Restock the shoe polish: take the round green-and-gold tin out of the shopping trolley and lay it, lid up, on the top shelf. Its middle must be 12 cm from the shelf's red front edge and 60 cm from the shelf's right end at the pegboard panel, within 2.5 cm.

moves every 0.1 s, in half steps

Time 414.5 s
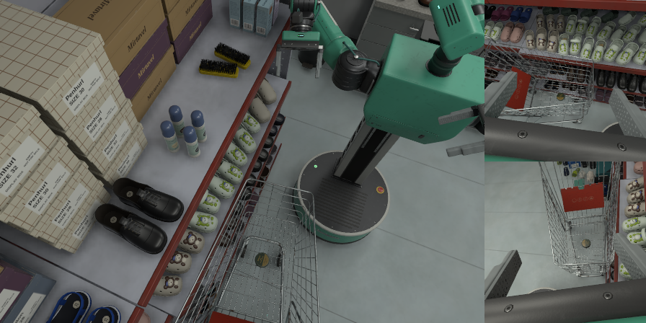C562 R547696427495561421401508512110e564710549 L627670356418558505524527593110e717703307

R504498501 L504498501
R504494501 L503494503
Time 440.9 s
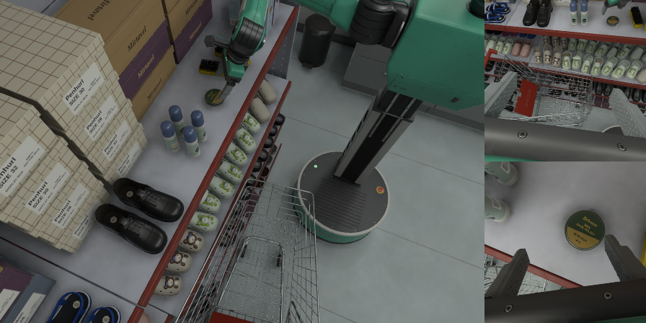C562 R486709429460591494485500599090e527673523 L627617356419558505525527593110e717651307

done
